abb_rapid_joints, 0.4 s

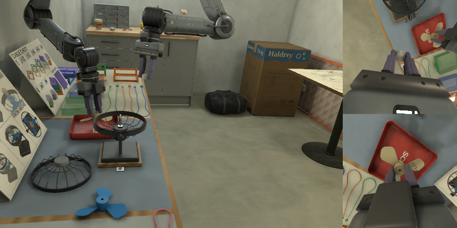R joints -22 20 -38 107 -8 -69 2, 216 -86 81, 10 12 -99, 73 -68 -1, 30. L joints 3 36 -76 133 69 -93 161, 231 107 238, 17 -10 -98, -49 -87 0, 26. Torso joints 663. Base. Camera 1273 65 514, -92 13 -38, 11 99 7
T_ROB_R: MoveAbsJ [-21.7,20.4,-37.5,106.9,-7.9,-68.6,2.4], vmax, fine, tool0;
T_ROB_R: g_MoveTo 29.8;
T_ROB_L: MoveAbsJ [3.0,35.5,-75.5,132.6,68.9,-92.9,161.0], vmax, fine, tool0;
T_ROB_L: g_MoveTo 25.6;
Set_torso [663.2];
Set_base [0.0,0.0,0.0];

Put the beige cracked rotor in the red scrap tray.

T_ROB_R: MoveAbsJ [-20.0,20.8,-39.9,103.8,-5.6,-66.8,2.4], vmax, fine, tool0;
T_ROB_R: g_MoveTo 0.7;
T_ROB_L: g_MoveTo 0.5;
